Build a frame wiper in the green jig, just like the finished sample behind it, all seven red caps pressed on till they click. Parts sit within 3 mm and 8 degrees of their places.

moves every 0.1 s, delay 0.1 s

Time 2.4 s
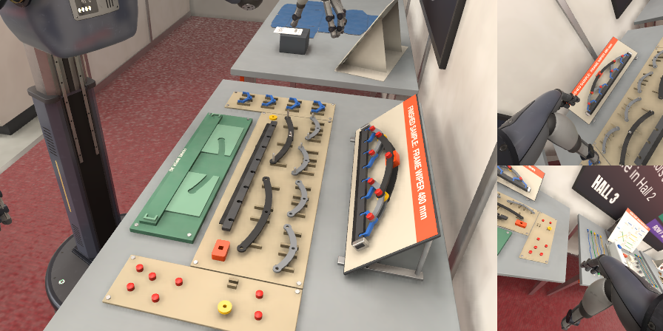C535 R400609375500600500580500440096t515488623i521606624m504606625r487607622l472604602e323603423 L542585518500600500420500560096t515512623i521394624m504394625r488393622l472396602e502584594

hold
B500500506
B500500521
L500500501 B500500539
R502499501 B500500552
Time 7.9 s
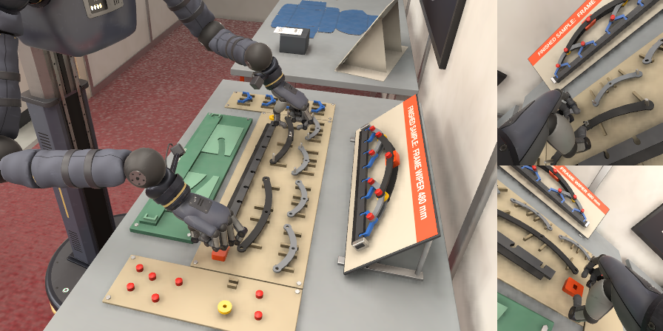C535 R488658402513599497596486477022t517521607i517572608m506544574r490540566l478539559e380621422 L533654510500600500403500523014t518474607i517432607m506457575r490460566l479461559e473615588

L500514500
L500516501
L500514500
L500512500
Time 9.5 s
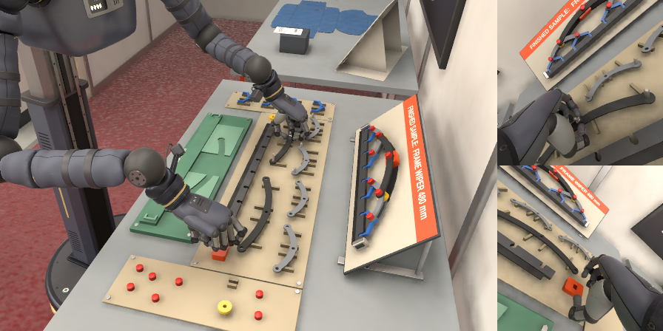C535 R488658402513599497596486477022t517521607i517572608m506544574r490540566l478539559e380621422 L533663510500600500403500523006t517469607i518440608m506456572r490460564l479460557e471617587

R500500500 L500495500m500500497r500500497l500500498e503497503
L498489499t501495497m500500497r500500497l500500498
L486485491
L471485481m500500497r500499497l500499498
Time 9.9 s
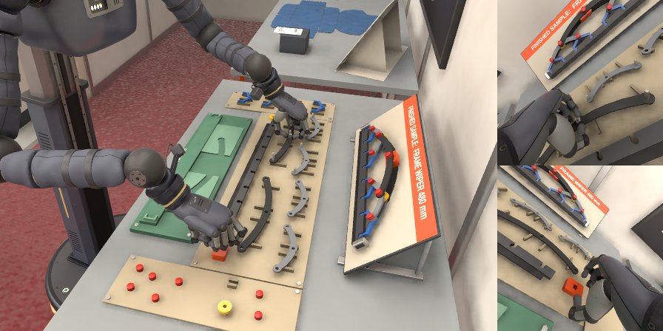C535 R488658402513599497596486477022t517521607i517572608m506544574r490540566l478539559e380621422 L532661509500600500403500523006t518469607i518441608m506456568r490460560l479461554e472616588

L459489474
L454495470m500500497l500499498
L452499469500500500500e484514478
L452500469t499495496m500499498r499499499l500499499e484513477
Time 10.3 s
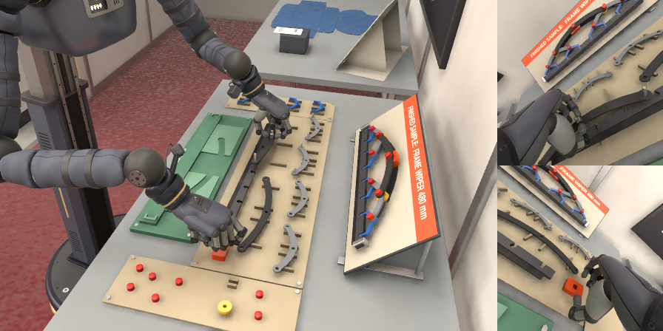C535 R488658402513599497596486477022t517521607i517572608m506544574r490540566l478539559e380621422 L514656497500600500403500523006t518469607i518440608m506456565r490459557l478459552e465622579

L452502470e482512475
L453503470500500500500e480511474
L458504473t500495497m500499499r500498499e481509476
L464505477e484507480
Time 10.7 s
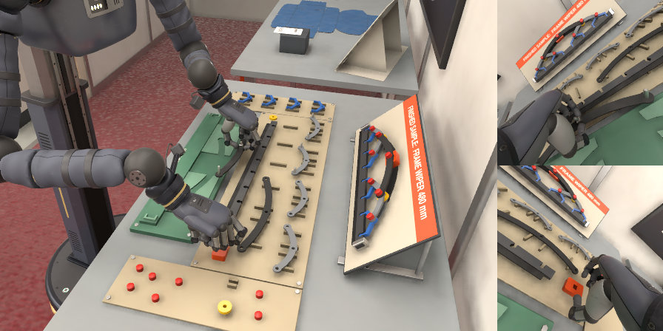C535 R488658402513599497596486477022t517521607i517572608m506544574r490540566l478539559e380621422 L496657485501600500403501523006t517469607i518440608m506455563r490458557l478459551e459626570

L474507484
L484507490
L493504495
hold
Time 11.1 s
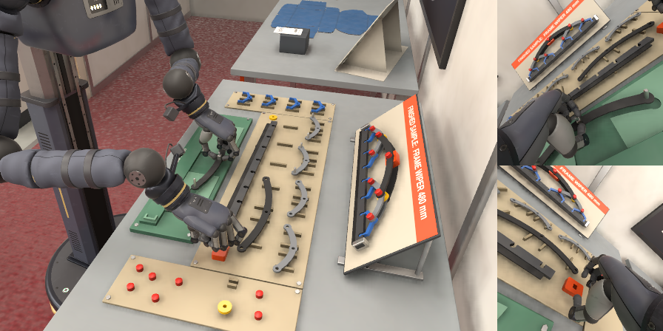C535 R488658402513599497596486477022t517521607i517572608m506544574r490540566l478539559e380621422 L484660477501600500403501523006t517469607i518440608m506455563r490457556l478458551e453628563

L500500500499500500500
hold
L500500501
hold
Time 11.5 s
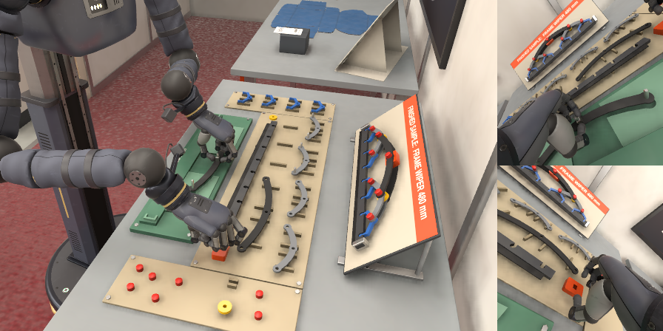C535 R488658402513599497596486477022t517521607i517572608m506544574r490540566l478539559e380621422 L483660477501600499403501523006t517469607i518440608m506455563r490457556l478458551e453628563

hold
hold
R501506500 L500502501500501500500
R501511500 L499505501499502501500
R501512500 L499505501
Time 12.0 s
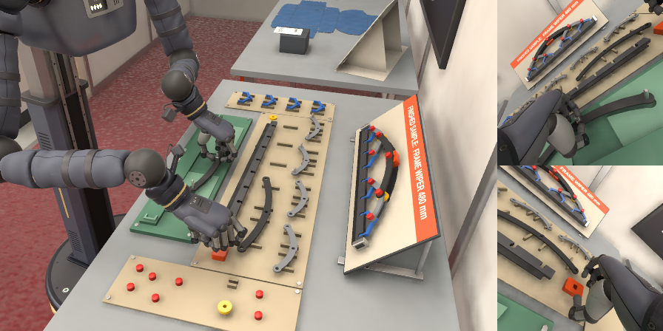C535 R488659402513599497596486477022t517521607i517572608m506544574r490540566l478539559e380621422 L484660477501600499403501523006t517469607i518440608m506455563r490457556l478458551e453628563

R501510500t500504500i500496500 L500503500
R501507500t500505500i500495500 L500503499
R501503500i500495500 L500503499
Ri501495500
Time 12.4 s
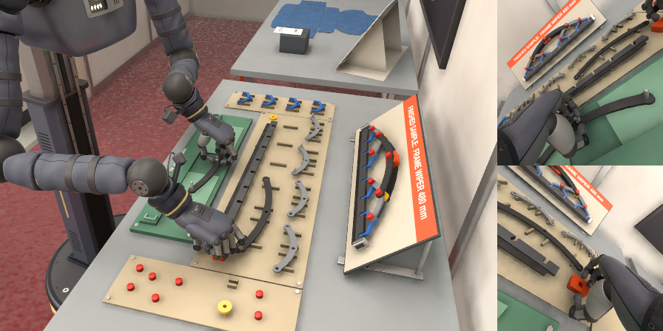C535 R489664402513599497596487477018t517524607i517569608m506544574r490540566l478539559e381622423 L483662477500600498403500525006t517469607i518440608m506455563r490457556l478458551e453628564

R500500500t501502500i501495500 L500501501
Rt501500500i500499500
Rt500500499i500499499m500500499 L500502501
Rt500503498i501497498m500500497r500501498l501501498 L499502501
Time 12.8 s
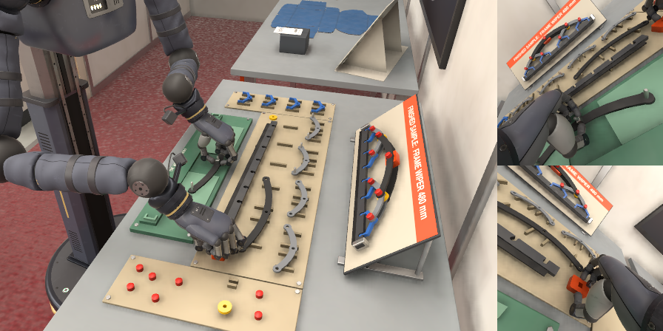C535 R489664402513599497596486477014t517525607i518566608m506544574r490540566l478539559e381622423 L483662477500600498403500525006t518469607i518440608m506455563r490457556l478458551e453628565

Rt500505498i501494497r500500497
Rm500500497l501501497 L500502500
R500500500t500505498i500493498m500500497r500500497
Ri501493498m500500497r500500497l500500498
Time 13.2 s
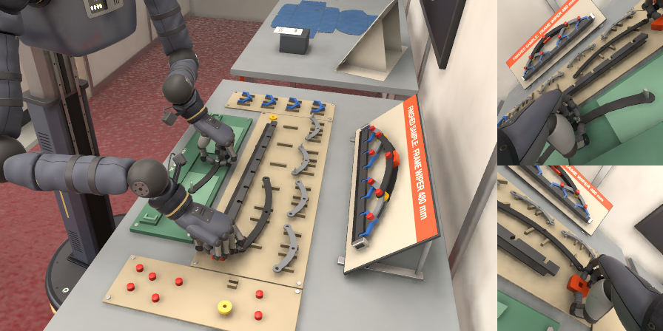C535 R489664402513599497596486477013t517526606i518565607m506544571r490540563l479540556e381622423 L483663478500600498403500525006t518469607i518440608m506455563r490457556l478458551e453628565

Rm500500497l500500498 L500500500
Rm500500497r500500497l500500498
hold
Rt500505498m500500497r500501497l500501498 Lt499497498i501506497
Lt500499499i501502499
